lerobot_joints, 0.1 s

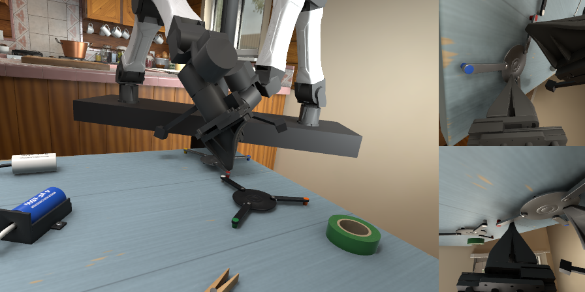R joints 38 48 78 23 64 -27, 444 79 16, 8 63 -77, -96 25 10, 0. L joints 48 20 150 -40 95 -76, 364 50 16, 58 -50 -64, 59 -28 76, 0. Camera 954 104 196, -96 -9 -27, -12 99 11
{"right_j1.pos": 38.5, "right_j2.pos": 48.3, "right_j3.pos": 77.9, "right_j4.pos": 23.1, "right_j5.pos": 63.8, "right_j6.pos": -27.2, "right_grip.pos": 0, "left_j1.pos": 48.0, "left_j2.pos": 19.9, "left_j3.pos": 149.7, "left_j4.pos": -39.6, "left_j5.pos": 95.4, "left_j6.pos": -75.7, "left_grip.pos": 0}

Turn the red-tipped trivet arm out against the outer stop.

{"right_j1.pos": 37.5, "right_j2.pos": 47.3, "right_j3.pos": 79.5, "right_j4.pos": 22.5, "right_j5.pos": 65.9, "right_j6.pos": -25.7, "right_grip.pos": 0, "left_j1.pos": 48.0, "left_j2.pos": 19.9, "left_j3.pos": 149.7, "left_j4.pos": -39.6, "left_j5.pos": 95.4, "left_j6.pos": -75.7, "left_grip.pos": 0}
